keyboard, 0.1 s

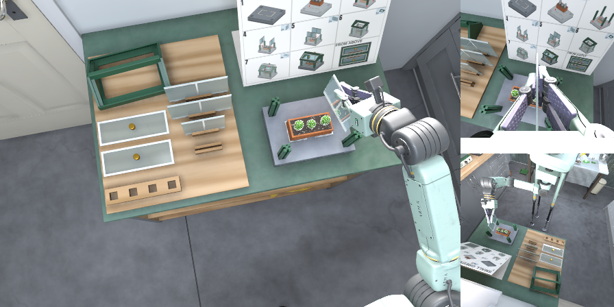R 267 788 319, -29 70 65, 91 0 41, 2. Base. Camera 1035, 1 98 22, 100 -1 0

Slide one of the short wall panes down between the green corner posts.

> d14 f3 w3 e3 x2
